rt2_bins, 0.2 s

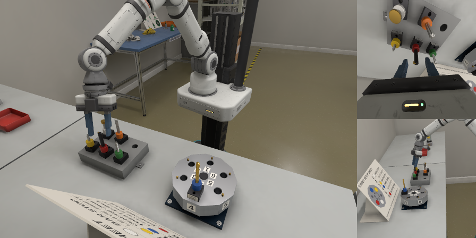R 700 -1 141, 28 20 -94, -58 81 0, 46. Camera 943 513 529, -65 -51 -56, -61 79 -1

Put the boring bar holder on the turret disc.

0 128 127 108 128 129 126 148
